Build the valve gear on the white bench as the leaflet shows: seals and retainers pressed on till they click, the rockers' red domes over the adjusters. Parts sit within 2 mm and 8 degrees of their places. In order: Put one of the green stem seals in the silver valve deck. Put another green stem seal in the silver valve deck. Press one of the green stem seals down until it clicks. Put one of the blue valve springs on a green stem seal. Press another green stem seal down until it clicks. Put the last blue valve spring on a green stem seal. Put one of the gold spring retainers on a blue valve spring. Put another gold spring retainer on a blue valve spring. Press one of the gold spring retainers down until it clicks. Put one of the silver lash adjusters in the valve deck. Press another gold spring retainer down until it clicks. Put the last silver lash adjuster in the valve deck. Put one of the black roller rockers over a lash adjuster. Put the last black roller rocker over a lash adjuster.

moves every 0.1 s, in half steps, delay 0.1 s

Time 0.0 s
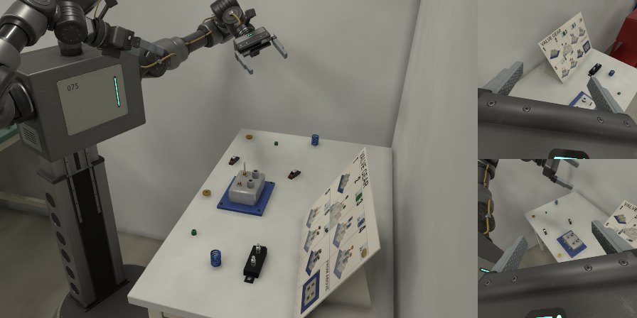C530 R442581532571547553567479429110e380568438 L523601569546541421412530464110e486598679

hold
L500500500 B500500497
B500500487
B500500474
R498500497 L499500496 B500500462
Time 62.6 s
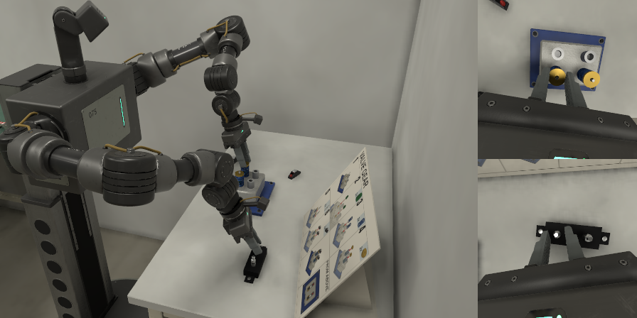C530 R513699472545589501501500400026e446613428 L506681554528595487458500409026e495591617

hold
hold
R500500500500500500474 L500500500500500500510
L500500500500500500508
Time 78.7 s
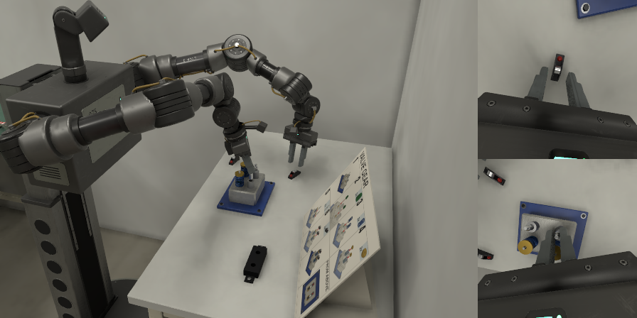C530 R510677537534594503508500400011e459597483 L551695578489598487425500566032e500604609

R499506498 L498518501
R499510498 L498522501
R500510500 L498526501501502502500
R500510500 L498528501
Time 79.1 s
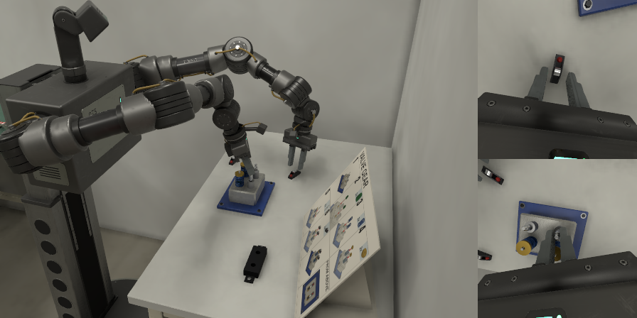C530 R510679537535594503508500400011e459598483 L550699578489598487425500566032e501606610

R500508500 L499526498
L500522500
R500502500 L500514500
L500508500
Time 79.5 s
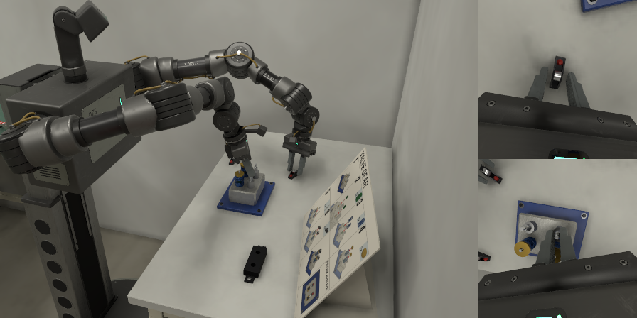C530 R510680537534594503508500400011e460599483 L550705578488598487426499567032e502610608

hold
hold
L500500500499500498468
hold
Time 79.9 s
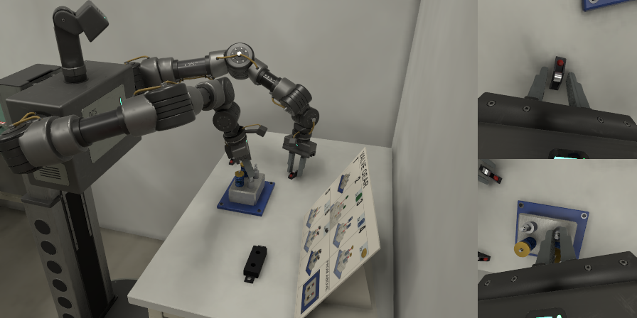C530 R510681537534594503508500400011e460599483 L550705578488598487426500567032e502611608

hold
hold
hold
hold
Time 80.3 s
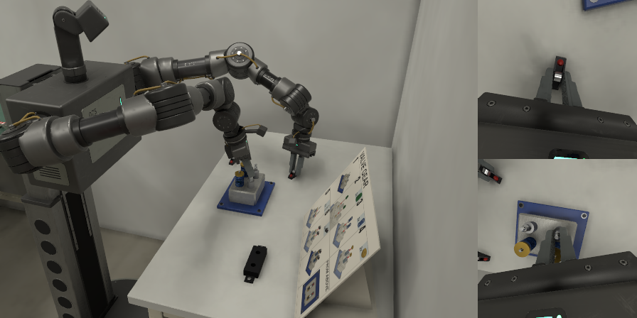C530 R510681537534594503508500400011e460599483 L550706578489598487426500567016e502611609

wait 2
R500502500
R500506500
R500512500
R500514500
R500512500
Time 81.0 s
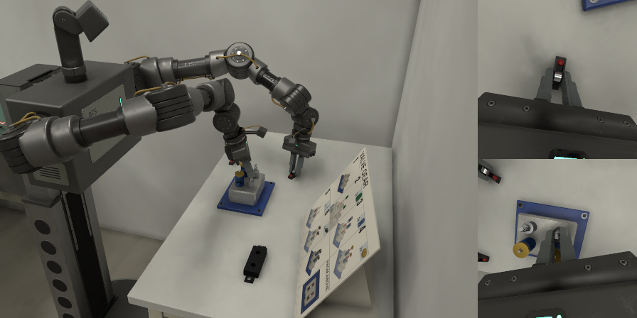C530 R510682537534594503508500400011e460600483 L550706578489598487426500567016e502611609

R500508500
hold
R500502500500500500510
R500500500500500500509
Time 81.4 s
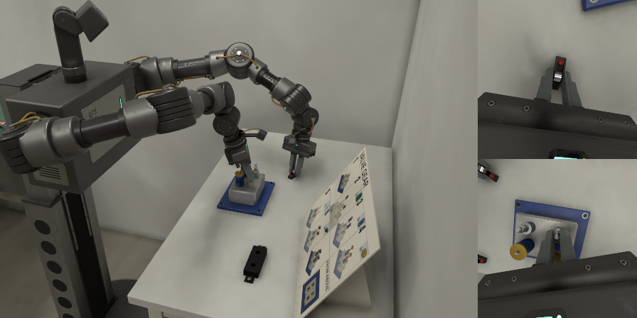C530 R510684537534594503508500400011e460601483 L550705578489598487426500567016e502611609

hold
hold
L498498501
L498494501
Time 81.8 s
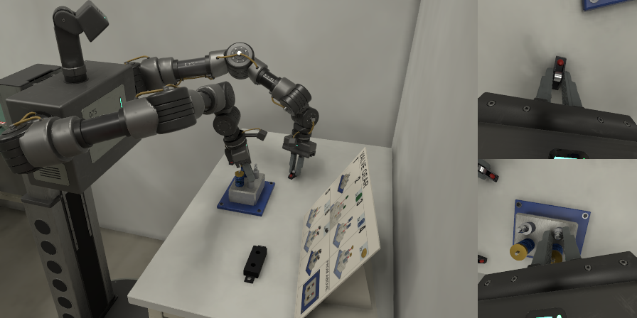C530 R510684537534594503508500400020e460601483 L550706578488598487426500567016e502611609

L500486500
L499476498500498500500
L497466495502494499500
R499494498 L487456489500486500500
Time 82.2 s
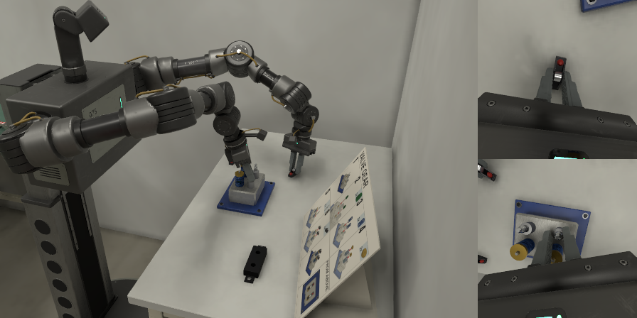C530 R510684537534594503508500400020e460601483 L550703578489598487425500566016e501609610

R499488498 L477448482501474502500
R498478501 L469444473501460502500
R500468500 L460444465500450500500
R500458493 L452446460500442500500
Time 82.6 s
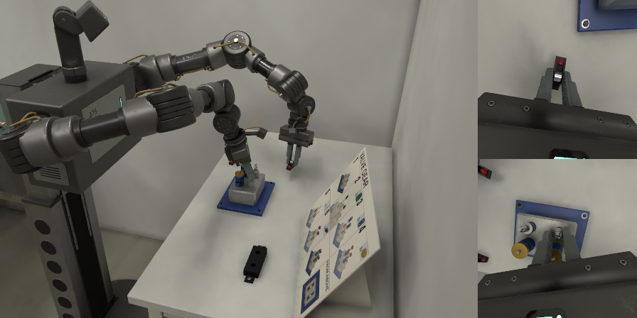C530 R510682537534594503508500400020e460600483 L546693574491599486414500551016e499602614

R500454486 L450450457500440500500
R501456467 L452454456498438501500
R503460446500500500531 L450458454498436501500
R507466424e483464441 L450462454500438500500
